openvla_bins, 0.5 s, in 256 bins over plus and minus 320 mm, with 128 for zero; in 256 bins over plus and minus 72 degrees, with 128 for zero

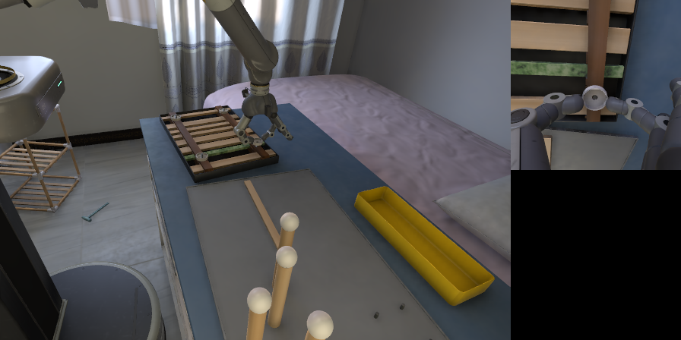R 9 -102 1058, -2 80 60, 89 -26 38, 30, tips 0 -29 158, 30 111 168, 0 24 160, -30 111 168. Base. Camera 1366, 7 -82 -57

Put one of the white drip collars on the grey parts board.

125 124 108 127 130 129 25 128 128 128 128 128 128 128 128 128 128 128 128 128 128 128
